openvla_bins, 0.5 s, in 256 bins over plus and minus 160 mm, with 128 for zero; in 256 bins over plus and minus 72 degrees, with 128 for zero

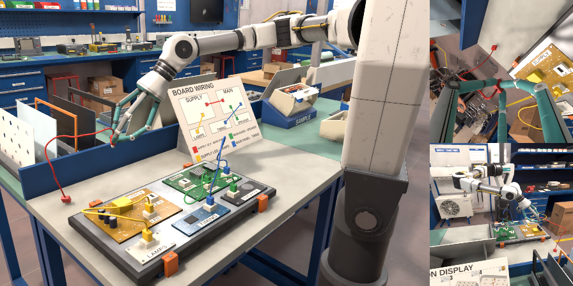R -260 -11 878, -58 81 -1, 72 51 -47, 10, tips 0 -16 198, 3 1 196, -12 10 199. Base. Camera 1377, 2 -93 -37

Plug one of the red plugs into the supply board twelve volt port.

177 184 132 132 109 111 12 128 128 128 126 128 127 128 128 128 128 128 128
